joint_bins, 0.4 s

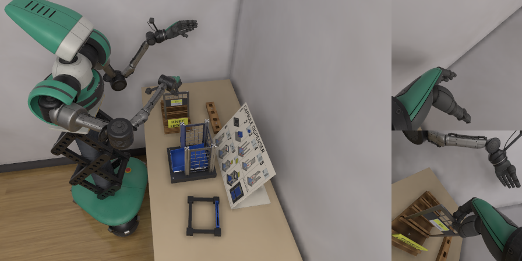R joints 86 21 -84 93 95 -49 -46, 456 138 228, 32 19 -93, -30 95 9, 0, tips 15 41 123, 23 53 125, 6 53 124, -10 41 57, -21 40 52. L joints 10 13 29 131 15 -42 85, 502 418 440, 94 -32 10, -30 -94 -17, 96, tips 15 12 123, 21 -106 124, 4 -106 125, -13 -107 122, -28 -104 102. Torso joints 318. Base. Camera 634 -971 1209, -4 66 -75, 100 9 3

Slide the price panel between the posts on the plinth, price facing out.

154 125 148 124 144 101 141 0 128 128 128 128 128 128 128 128 128 128 129 127 128 129 127 128 128 128 128 128 127 128 255 128 128 128 128 128 128 128 128 128 128 128 128 128 128 128 127 128 128 128
